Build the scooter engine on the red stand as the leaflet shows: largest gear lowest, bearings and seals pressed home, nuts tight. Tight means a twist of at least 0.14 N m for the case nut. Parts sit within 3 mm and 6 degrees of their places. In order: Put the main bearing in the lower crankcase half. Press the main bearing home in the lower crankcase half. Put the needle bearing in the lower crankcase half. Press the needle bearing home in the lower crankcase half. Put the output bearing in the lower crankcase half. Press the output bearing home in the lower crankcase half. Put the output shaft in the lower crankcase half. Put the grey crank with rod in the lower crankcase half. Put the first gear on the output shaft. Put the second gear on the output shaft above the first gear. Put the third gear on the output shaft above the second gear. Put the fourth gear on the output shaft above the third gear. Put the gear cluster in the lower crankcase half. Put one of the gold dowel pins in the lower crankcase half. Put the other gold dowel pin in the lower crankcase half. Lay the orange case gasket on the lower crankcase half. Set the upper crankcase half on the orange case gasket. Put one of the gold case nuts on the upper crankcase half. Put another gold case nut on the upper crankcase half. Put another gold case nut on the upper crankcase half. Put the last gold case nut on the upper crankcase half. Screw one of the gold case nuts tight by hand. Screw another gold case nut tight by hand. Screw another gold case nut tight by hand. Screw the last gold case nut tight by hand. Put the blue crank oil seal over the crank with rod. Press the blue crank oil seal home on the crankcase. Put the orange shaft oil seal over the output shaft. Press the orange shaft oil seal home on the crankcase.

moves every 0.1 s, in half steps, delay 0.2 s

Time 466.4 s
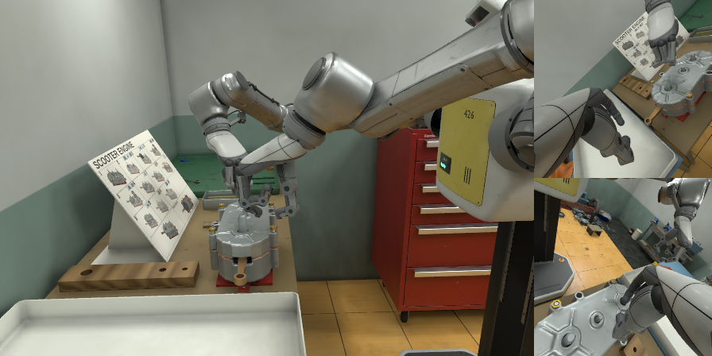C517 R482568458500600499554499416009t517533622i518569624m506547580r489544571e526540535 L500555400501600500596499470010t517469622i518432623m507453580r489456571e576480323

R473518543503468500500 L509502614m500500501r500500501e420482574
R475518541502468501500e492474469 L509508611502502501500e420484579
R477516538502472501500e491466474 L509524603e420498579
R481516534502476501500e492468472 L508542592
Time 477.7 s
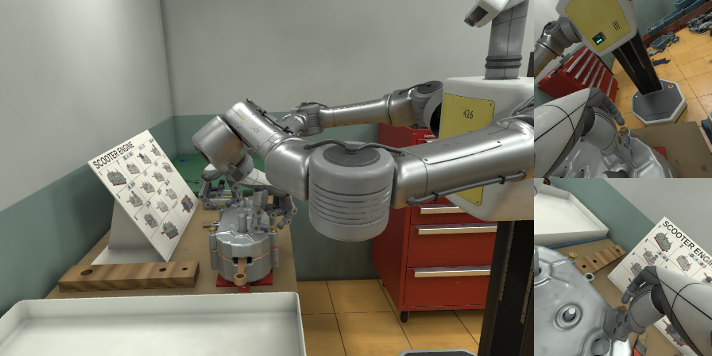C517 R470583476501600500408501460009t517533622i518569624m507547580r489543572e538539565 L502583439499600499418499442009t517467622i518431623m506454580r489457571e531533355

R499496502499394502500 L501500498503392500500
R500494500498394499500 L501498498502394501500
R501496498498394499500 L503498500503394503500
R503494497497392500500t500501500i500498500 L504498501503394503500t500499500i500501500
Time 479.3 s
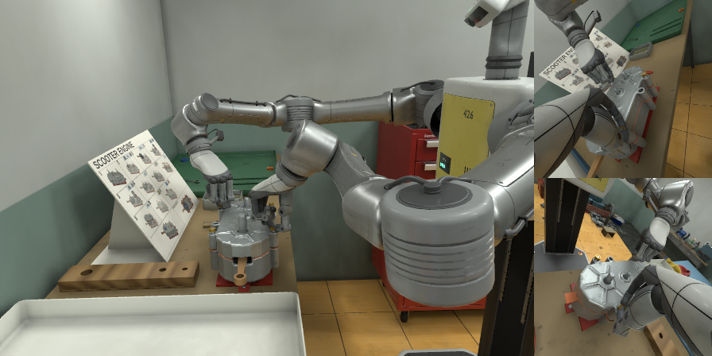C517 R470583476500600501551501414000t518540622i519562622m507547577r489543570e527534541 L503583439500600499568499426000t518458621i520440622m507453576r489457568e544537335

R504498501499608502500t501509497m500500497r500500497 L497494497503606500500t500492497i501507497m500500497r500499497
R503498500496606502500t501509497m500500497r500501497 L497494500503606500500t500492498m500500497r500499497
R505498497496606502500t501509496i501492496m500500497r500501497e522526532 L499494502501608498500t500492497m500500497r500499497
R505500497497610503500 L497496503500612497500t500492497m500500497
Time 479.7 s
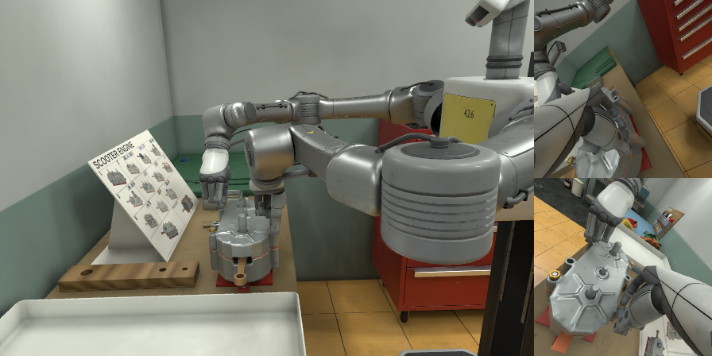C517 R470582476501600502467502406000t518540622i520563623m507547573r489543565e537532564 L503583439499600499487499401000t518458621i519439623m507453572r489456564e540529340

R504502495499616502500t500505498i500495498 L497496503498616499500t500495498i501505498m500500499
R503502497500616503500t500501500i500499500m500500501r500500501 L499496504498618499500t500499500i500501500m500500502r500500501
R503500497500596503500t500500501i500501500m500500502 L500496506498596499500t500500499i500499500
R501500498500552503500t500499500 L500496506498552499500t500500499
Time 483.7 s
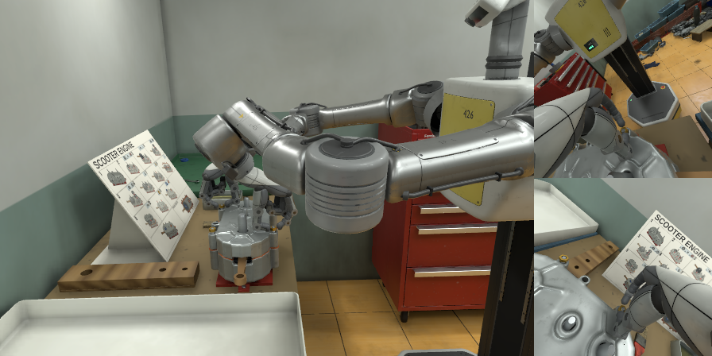C517 R470582476500600500400500491006t517535622i518567623m507547571r489545563e535542559 L503582439500600500405500470005t517465622i519433623m507453573r489456564e527532365

R503498500500488500500i500501500m499500506r500499506 L503500500500488500500i500501501r500500502
R503500500501452498500 L503500500500452500500m500499502e514496462
R503498500501418498500m500500502 L501498498500418500500i500501500r500500501
R503496500500404500500r500500501e518472537 L501496498502402501500
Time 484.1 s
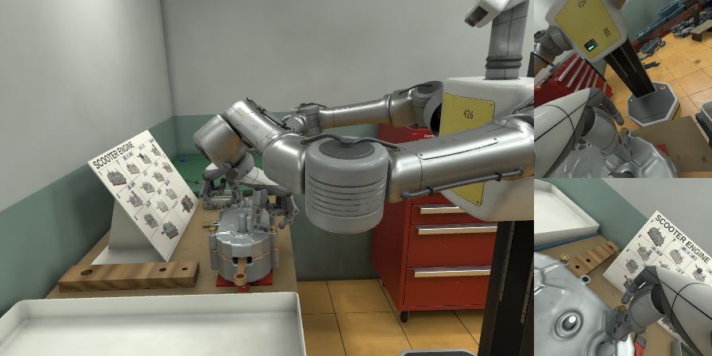C517 R470582476500600500401500488008t517533622i518568623m507546577r489544569e535542559 L503582439500600500405500468009t517467623i518430623m506454579r489456570e527532364

R500494500497400500500m500501501 L503496497502400501500
R500496500497400500500 L503498497503400500500
R500496500497400500500 L501500498503400500500
R501496498497402500500 L501500498502400501500
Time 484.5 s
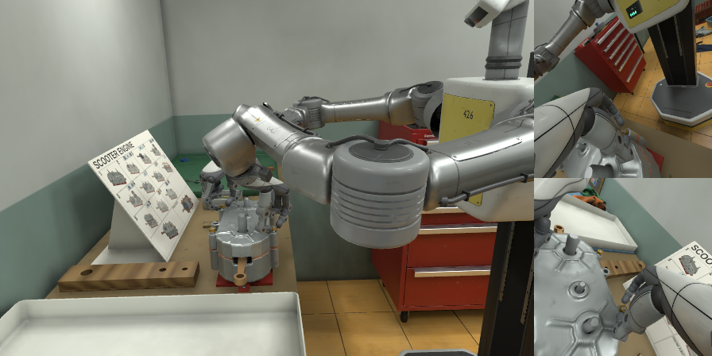C517 R470583476501600502428502431008t517533622i518569623m507547579r489543571e538536566 L503582439499600499444498417009t517467623i518431624m507453580r489456571e534530349

R501494498498402499500 L503498500503400503500
R503496497498400499500 L504496501503400503500
R503496497498398499500t500502500i500498500 L504496501503402503500t500497500i500502500
R503498497500398497500t500504500i500496500 L503498500503402503500t501494500i501505500
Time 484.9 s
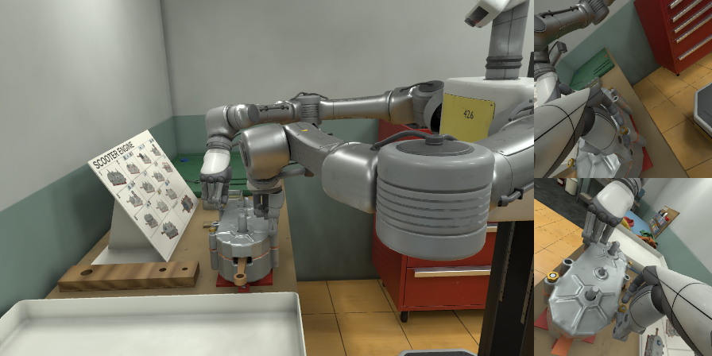C517 R470583476499600501499501400009t517533622i518569623m507547580r489543571e532535556 L502583439500600499521499402009t517467623i518431624m507453580r489456571e544527335

R504496498501400498500i500496500 L502500501503400503500t501494500
R504496498501400498500t501504500i501495500 L502498501500400503500t501494500i500505500
R506496500501412498500t501504500i501495500 L503496503500412503500t500498499i499501499
R507496498503448500500t501504500i501495500 L502496501499446502500t501494498i501505498m500500499r500500499
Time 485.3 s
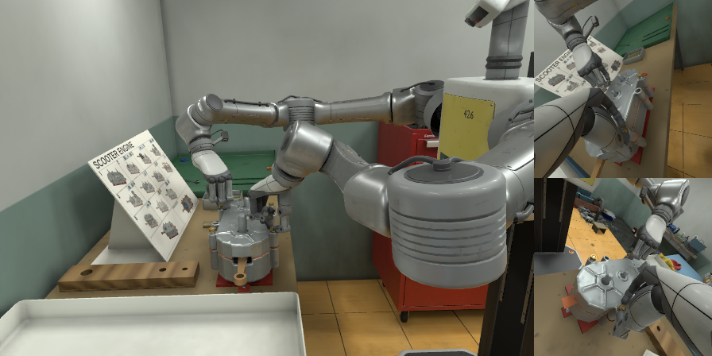C517 R470583476499600499565500424004t517536622i518566624m507547580r489543571e525534533 L503583439501600500580500440002t517463623i519435624m507453580r489456571e542536338

R506498500503496500500t500501500i500499500e497490482 L502498501499494502500t501491496i502509496m500500496r500500497
R504498501503552500500t500505498i500496497m500500499r500500499 L502498501497554500500t501490496i502510495
R504498501503594500500t501509497i501493496m500500496r500500497 L503500500498596499500t501490496i501509496m500500497r500500497
R504498501500610500500t501510496i501492496 L503498500500610500500t501490497i501509496m500500497r500500497
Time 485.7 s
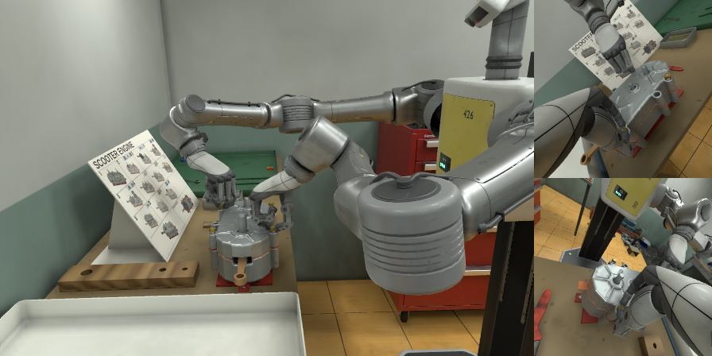C517 R470582475500600500581500442002t517537623i519563624m507547580r489543571e524532530 L503583439500600500592500461000t518461622i519436623m507453577r489456569e541537339

R504498501497610500500t501511497m500500497r500500497e541512620 L501498498502610501500t500490497m500500497r500500497
R504498501497606500500t501511497m500500497r500500497 L497496497503606500500t500491497m500500497r500500497
R504500501499604502500t501510497i501493497m500500497r500500497 L495496496501602498500t500492497m500500497r500499497
R503502500499604502500t501510496m500500497r500501497 L496496499501602498500t500492497m500500497r500499497
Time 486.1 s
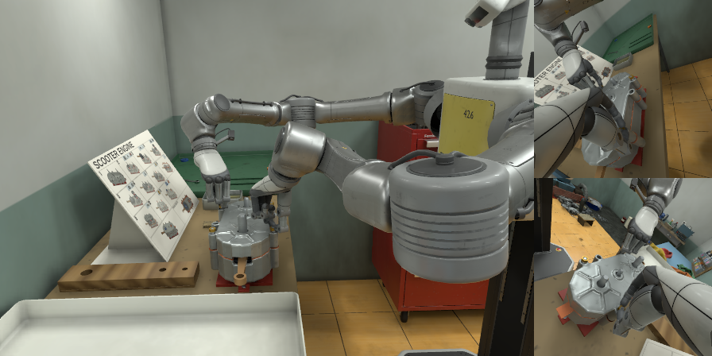C517 R470582476500600502528502404000t518538622i519562623m507547576r489543568e529534549 L503583439500600498547498412000t518459622i519437623m507453574r489456566e545529334

R504502498499604502500t501509496m500500497r500501497 L497496500501604498500t500492497m500500497r500499497
R505502497497608503500e520534528 L496496502501608498500t500492497m500499497
R505502497497612503500t501509497m500500498r500501497 L497496503501614498500t500492497r500499499
R505502497497616503500t500504499i501496499m500500499r500500499 L499496504500616497500t500497499i501504499m500499500
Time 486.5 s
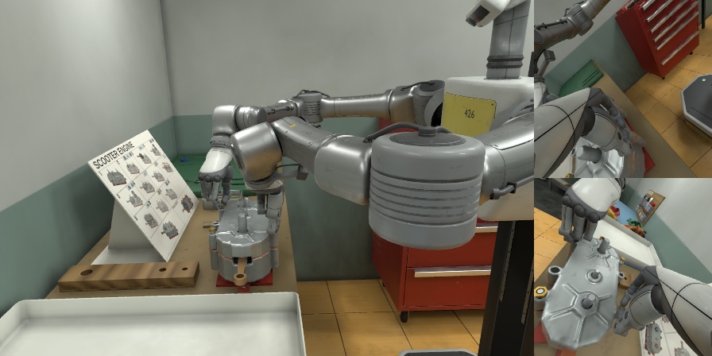C517 R470582476501600502455502411000t518539622i519562623m507547572r489544564e537532564 L503583438499600499475499403000t518459622i519437623m507452570r489455562e539526341

R503500497499616502500t500500501i500499500m500500501r500500501 L500496506498616499500t500500501i500500501m500501502r500500501
R503500497500586503500t500499500i500500499 L502494504498588499500t500501500i500499500r500501501e463502585
R503500500500542503500t500499500i500501499 L502496504498544499500
R503500500502484501500t500499500 L503498503498484499500t500500499i500499499
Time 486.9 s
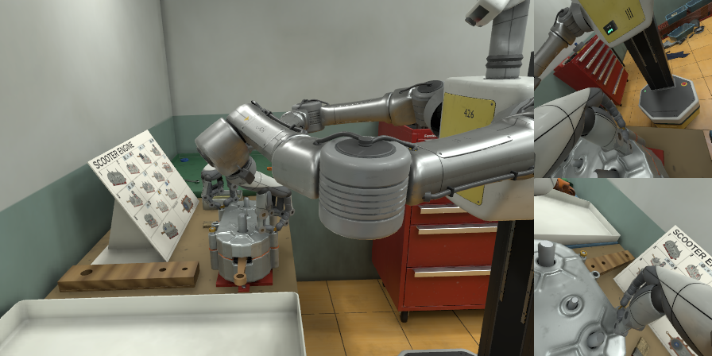C517 R470582475501600500402501480000t518538622i519563624m507547571r489545563e535541560 L503583438499600501408500460000t518461623i519437624m507452570r489455561e528530363

R503500500502428501500t500498500i500502500 L505498504497428500500t500501499i500499499e522498447
R503498500500396500500t499495500i499505500 L504498501499396502500t499504500i499495500m500500501r500500501
R502496504498388499500 L503498500500388500500t499506499i499494500m500500505r500501505e547488406
R500494503497390500500i500502500m500500501r500499501 L503498497503390500500t499506500i499497501m500500507r500501506
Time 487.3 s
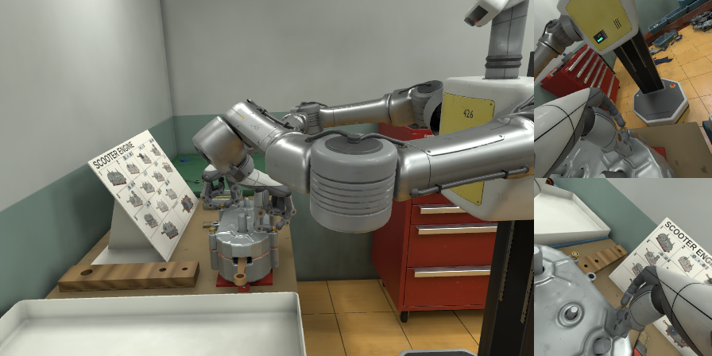C517 R470583475501600501406501467003t517537622i519564623m507547571r489545563e536540562 L502583439500600499415499448002t518462622i519435623m507453570r489455562e529530359

R499494502497392500500m500500505r500499504 L501498498502392501500t500502500m500500506r500501506
R498494499497394500500i500500501m500500506r500499506 L501498498502394501500i500502501m500500504r500500504
R500494497497396500500m500500506r500500506 L503498500503398503500i500501500r500500503
R503494497498396499500t500501500m500500504r500500504 L507498501503400503500i500502500m500500502
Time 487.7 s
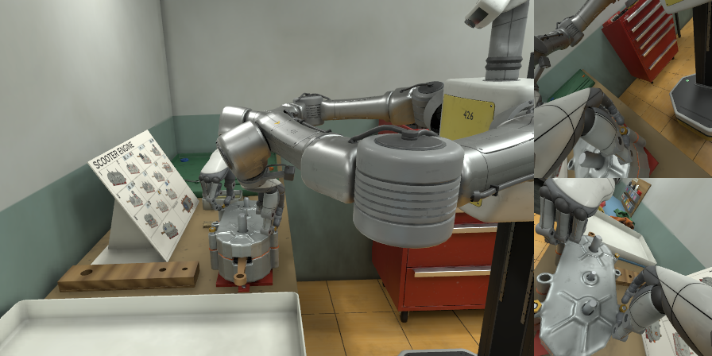C517 R470583476501600502466502406008t517533622i519568623m507547575r489544566e536534563 L502583439500600498487498401010t517468622i518430624m507453577r489457569e541524339

R503496497498392499500t501505500i500496500 L506498502503394503500t501496501i501505500
R503496497498386499500i501495500 L503498503503388503500i501505500e500608506
R503498497500384497500t501505500i501495500 L502498501502384504500t501495500i501506500
R503496497501390498500t500501500i500495500 L501500498500390503500t501495500i500506500
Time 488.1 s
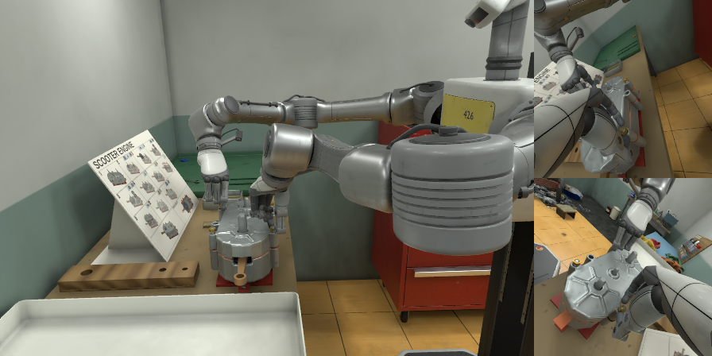C517 R470583476499600500540500408005t517535622i518567624m507547580r489544571e527535543 L503582439501600499558498419006t517466622i519434624m507453580r489457571e544532335

R507496498501430498500t500502499i500497498 L502498501499430504500t501495500i500501499
R507496501503480500500t501507498i501494497m500500498r500500498 L503498503497480503500t500498499i500503498
R506498502503540500500t501510497i502492496m500500496r500500497e507506541 L503498503497542500500t500496498i501506497m500500498r500500499
R504498501502588501500t501511497i501492497r500500497 L502498501498588499500t500494498i501508497m500500496r500500497
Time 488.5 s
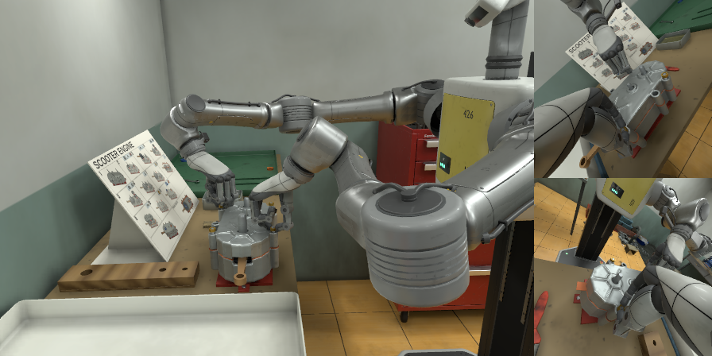C517 R470582475500600499585499447001t518537622i519562624m507547580r489544571e523532525 L503583439500600501594500466000t518461623i519438624m507453580r489457571e540542342

R503498503500610500500t501511497m500500497r500500497e532516628 L501498498500608500500t500495499i501506498
R504500501497612500500t501510496m500500497r500500497 L501498498502612501500t500494498i501507497m500500497r500500497
R504500501497610500500t501510496m500500497r500500497 L500498497503610500500t501493497i502509496m500500497r500500497
R504502501499608502500t501511496i502491496m500500497r500501497 L497496497501606498500t501493497i502509496m500500497r500500497
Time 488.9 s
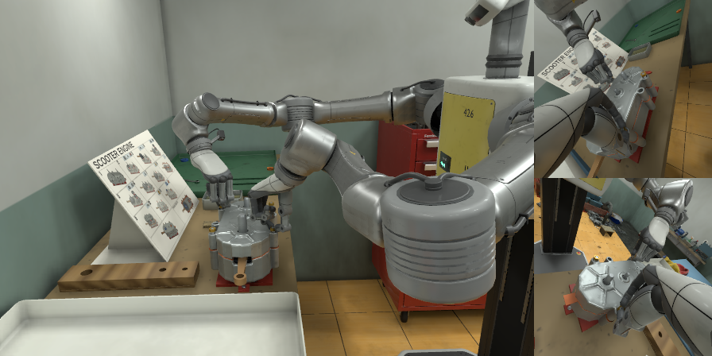C517 R470582475500600501549501413000t518538622i519561623m507547576r489544567e527534542 L503583439501600498567498425000t518460622i519438624m507453576r489456568e544536335

R504504501499606502500t501511497m500500497r500501497 L497494497501604498500t500493497i501509496m500500497r500500497
R506506502497604500500t501511497m500500497r500501497 L498494499503606500500t500493497i501509496m500500497r500499497
R506506500497606500500t501510497m500500497e522526532 L497494500503610500500t500492497m500500497r500499497
R505506497499612502500t501510496m500500497r500501498 L499494502500614500500t501492497m500500497
